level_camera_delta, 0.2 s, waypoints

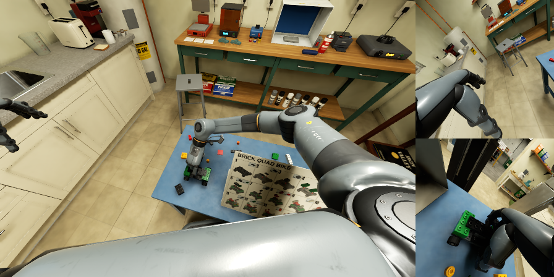R -52 658 299, -2 100 5, -45 4 -89, 24, tips 17 18 108, 26 74 108, 6 44 74, -13 40 66. L -516 306 249, 0 100 1, 12 1 -99, 96, tips 17 13 122, 29 -106 123, 6 -107 125, -18 -107 121. Base. Head -7 55. Camera 719, 0 81 58, 100 0 0

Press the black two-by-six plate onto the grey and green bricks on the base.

R502512501501500499501t500500500i500501502m500500500r500501500 L500501502500500500500 B500500500
